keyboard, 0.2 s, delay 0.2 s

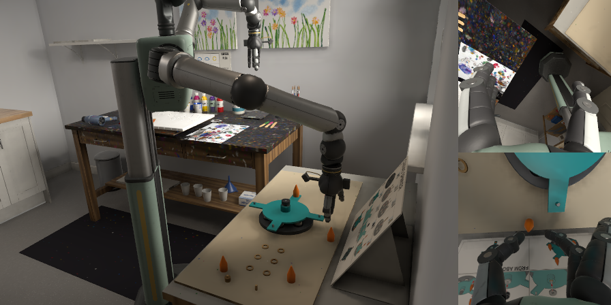R 302 589 1016, 1 100 2, 45 -2 89, 33, tips 0 -26 145, 23 101 131, 0 25 147, -23 99 132. L 123 180 1824, 0 100 0, 2 0 -100, 126, tips 0 76 145, 23 -74 147, 0 -74 147, -23 -74 147. Base. Camera 1491, -2 33 94, 100 5 0

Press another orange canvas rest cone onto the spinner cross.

R> f4 s2 ring 0 -1 1
